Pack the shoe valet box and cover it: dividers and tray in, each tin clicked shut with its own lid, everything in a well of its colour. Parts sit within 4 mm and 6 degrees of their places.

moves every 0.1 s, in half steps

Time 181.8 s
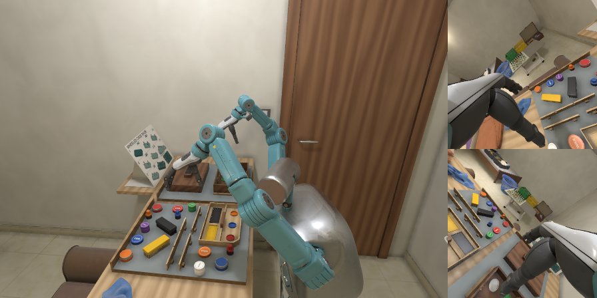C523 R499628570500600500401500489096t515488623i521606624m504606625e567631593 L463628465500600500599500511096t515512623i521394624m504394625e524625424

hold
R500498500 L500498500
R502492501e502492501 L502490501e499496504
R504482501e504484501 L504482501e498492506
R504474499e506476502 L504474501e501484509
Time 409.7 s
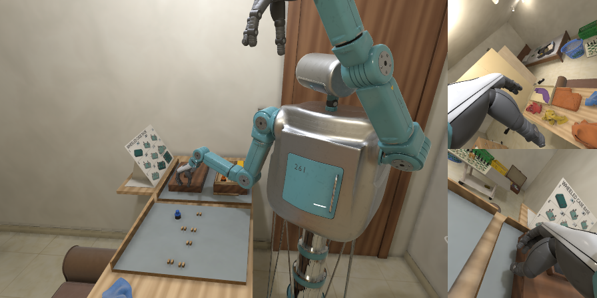C523 R441691570499600500408499538031t515523624i524570625m506570625e526654528 L522507394486598485565520574096t515512623i521394624m504394625e588522424

R471506412500462500500
R481504402500462500500e503506478
R491500397500464500500e508508471 Le501500503
R501496394498464499500
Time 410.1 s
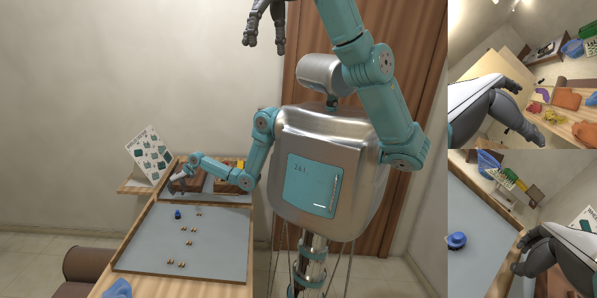C523 R436692550499600500401499511031t515523624i524570625m506570625e527655524 L522507394486598485565520574096t515512623i521394624m504394625e588521425

R507492393498466499500
R515492395500468500500
R516494410500474500500
R516494429500480500500
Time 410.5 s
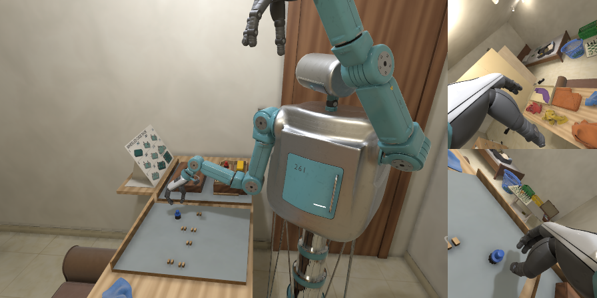C523 R439690529499600500401499488031t515523624i524570625m506570625e531657518 L522507394486598485565520574096t515512623i521394624m504394625e588522425

R510496459
R503500484498496499500
hold
R499500502
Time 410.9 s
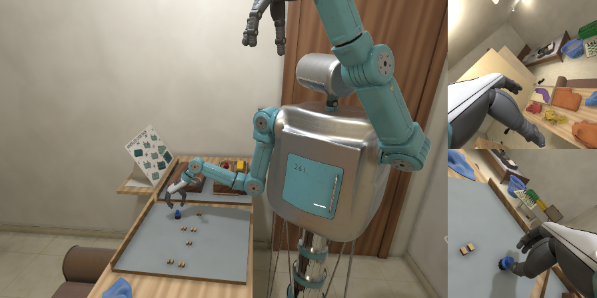C523 R440690523499600500401499483031t515523624i524570625m506570625e532657517 L522507394486598485565520574096t515512623i521394624m504394625e588522425

hold
hold
R500524500501500498500t500505500i500496500m501495500
R501546503
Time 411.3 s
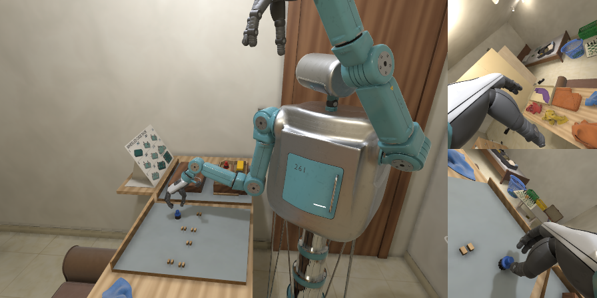C523 R440691523500600500401500483030t515524624i524570625m506569625e532657517 L522507394486598485565520574096t515512623i521394624m504394625e588522425

R502548501m500495500
R500534500t500504500i500496500m500495500
R500518500t500504500m500495500
Rt500504500i500496500m500495500
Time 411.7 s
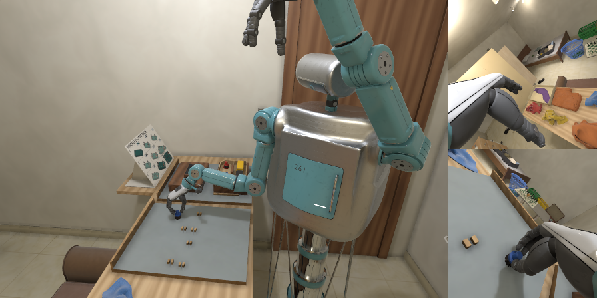C523 R440699523500600500401500483018t515530624i524565625m507562625e534657517 L522507394486598485565520574096t515512623i521394624m504394625e588522425

Rt500504500i500496500m500495500
Rt500504500i500496500m500495500
Rt500499500i500496500m500499500
Ri500496500
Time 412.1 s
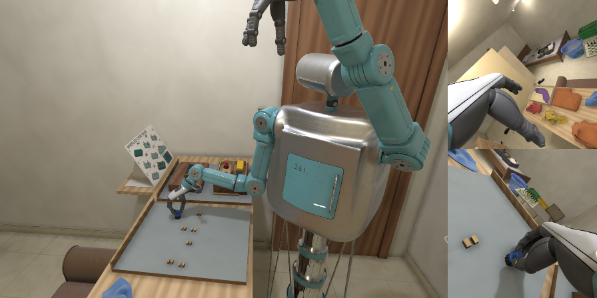C523 R440699523500600500401500483012t515532625i524560625m507558626e534657517 L522507394486598485565520574096t515512623i521394624m504394625e588522425

Ri500496500
Rt500504499i500501500m500497499
Rt501509498i499500499m500496498
Rt501507499i499501500m500497499
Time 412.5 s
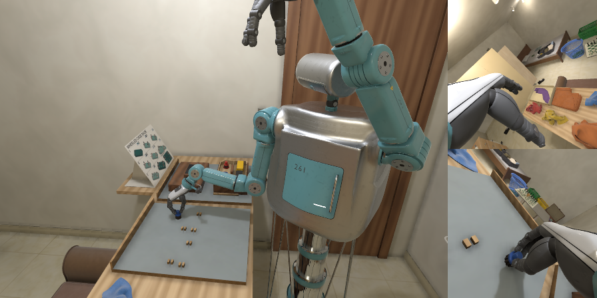C523 R440699523500600500401500483012t515532624i524559625m507558625e534657517 L522507394486598485565520574096t515512623i521394624m504394625e588522425

Ri499499499
Rt500504499i500498499
hold
R500496500
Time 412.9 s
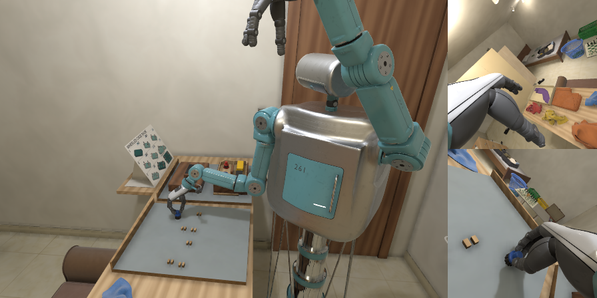C523 R440699523500600500401500483011t516533624i524560625m507558625e534657517 L522507394486598485565520574096t515512623i521394624m504394625e588522425

R500488500
R500480500t500505499m499497499
R503476503
R513480524500502500500e509500505
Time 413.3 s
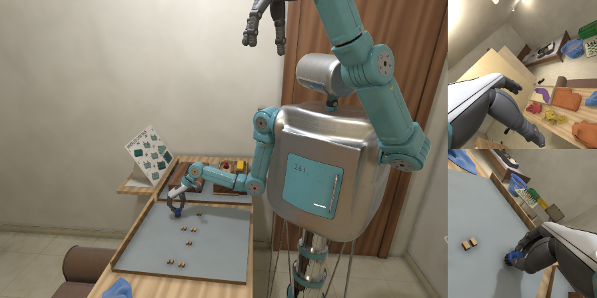C523 R441695524500600500401500483011t516533624i524560625m506558625e533657517 L522507394486598485565520574096t515512623i521394624m504394625e588522425

R530488548500504500500m500497499e522500516
R545490573500506500500i499497500e534500531
R554486588500508500500e541498540
R558482594500508500500e542496544
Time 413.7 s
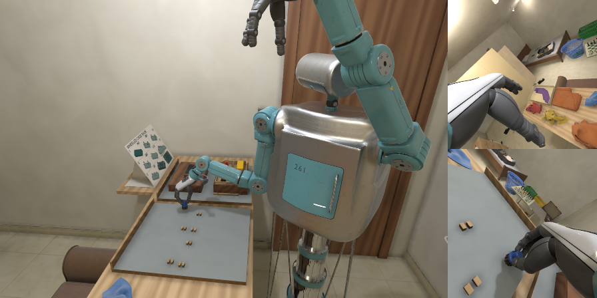C523 R449693538500600500401500487011t516533624i524560625m506557625e540657523 L522507394486598485565520574096t515512623i521394624m504394625e588522424

R559480592500508500500t499505498 Le500500500
R557476592500508500500t499506498
R555474591501508498500
R555468591501508498500
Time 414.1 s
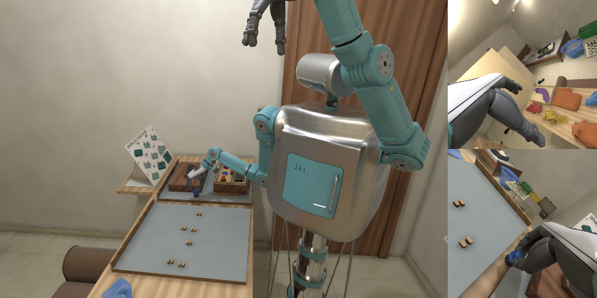C523 R461688557500600500400500493010t515533624i523560626m506557625e548655533 L522507394486598485565520574096t515512623i521394624m504394625e588522424

R555466591500506500500i500497499
R555464591500506500500e525482543
R554464588500508500500 Le500500500
R554464588500508500500
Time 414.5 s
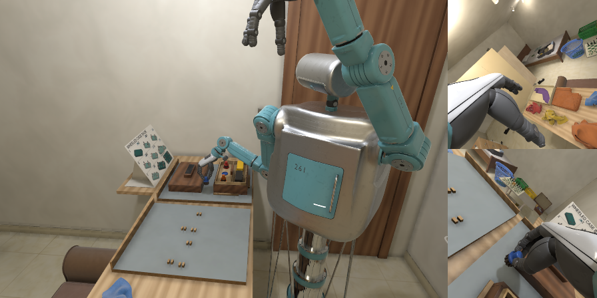C523 R473680577500600500400500498010t515533624i524559625m506557625e554651542 L522507394486598485565520574096t515512623i521394624m504394625e588521425

R555466591500508500500
R557472592501508498500
R557478592501508498500
R557486594500508500500e512472538
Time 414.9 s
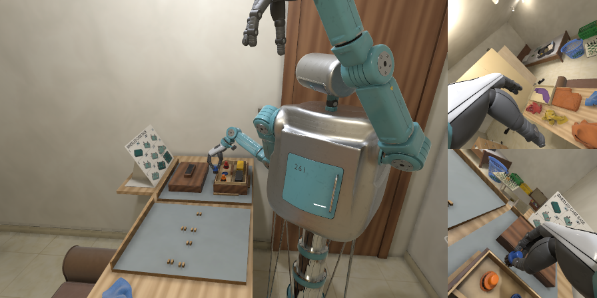C523 R485674596500600500400500504010t515533624i524559625m506557625e560644552 L522507394486598485565520574096t515512623i521394624m504394625e588522424

R557492592500508500500e509474535 Le500500500
R549496578500506500500e508476532
R538496562500504500500e505478527 Le504498501
R522498535501504498500
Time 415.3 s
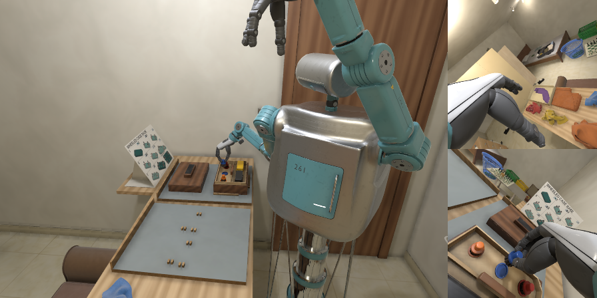C523 R496672613500600499400500508010t515533624i524559625m506557625e561639559 L522507394486598485565520574096t515512623i521394624m504394625e588521425

hold
hold
hold
hold
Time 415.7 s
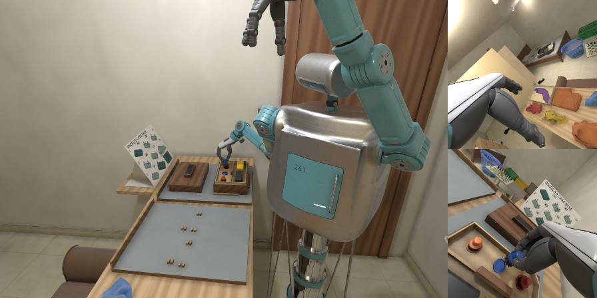C523 R497672614500600499400501509010t515533624i524559625m506557625e561638559 L522507394486598485565520574096t515512623i521394624m504394625e588522424

hold
R501532503489500502500
R502560505475500504500
R502560507475500504500
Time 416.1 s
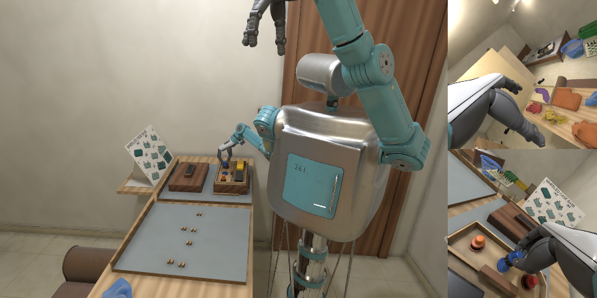C523 R497679615499600491400500509010t515533624i524559625m506557625e559638560 L522507394486598485565520574096t515512623i521394624m504394625e588521424

R500546506480500504500
R501530504
R501516503
R502510507500500500500
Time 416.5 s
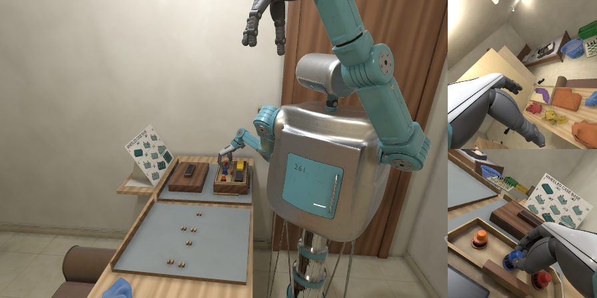C523 R497686615497598481400499509010t515533624i524559625m506557625e555637563 L522507394486598485565520574096t515512623i521394624m504394625e588521425

R500506513503500499500
R501504504513500498500
R501504492524500498500
R501506485524500498500
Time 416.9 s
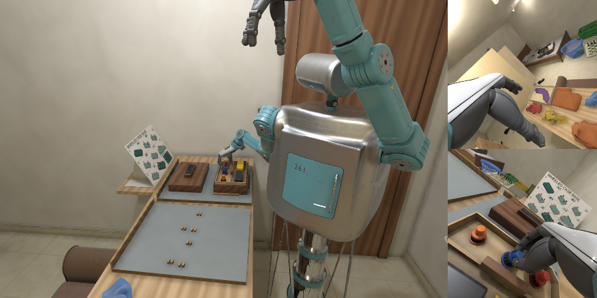C523 R497687616498599490400499509010t515533624i524559625m506557626e557639560 L522507394486598485565520574096t515512623i521394624m504394625e588521425

R500504487518500498500
R501504492509500499500
R501502498
hold
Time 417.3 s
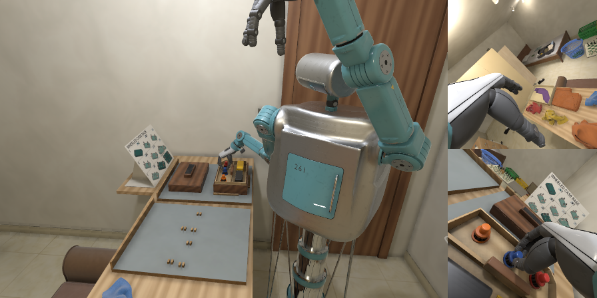C523 R497687615499600498400499509010t515533624i524559625m506557625e560641556 L522507394486598485565520574096t515512623i521394624m504394625e588521425

hold
R500500500t501504499
R500498500t500501500i500499500m500499500
Rt500499500i500501500m500501500
R500496500t500499500i500502500m500502500
